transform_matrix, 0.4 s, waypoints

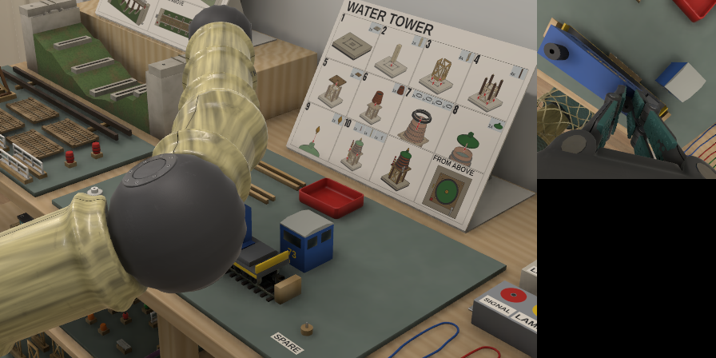R 707 79 124, 1 0 -100, 70 -71 1, 14. Camera 393 -1005 734, 29 84 -46, 94 -33 -1
matrix: 0.711 0.703 0.008 0.707 0.703 -0.712 0.000 0.079 0.005 0.006 -1.000 0.124; gripper: 0.014

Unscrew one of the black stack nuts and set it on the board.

matrix: 0.596 0.803 0.002 0.706 0.803 -0.596 -0.004 0.080 -0.002 0.004 -1.000 0.124; gripper: 0.000
